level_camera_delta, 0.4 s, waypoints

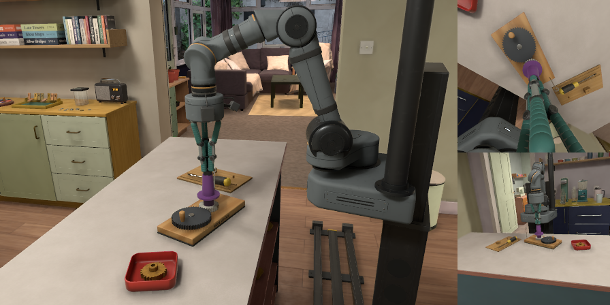R -67 366 943, 0 100 0, -94 0 34, 7. Base. Camera 520, -1 33 94, 100 2 0

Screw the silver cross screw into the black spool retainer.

R500499500500603500493 B500500500
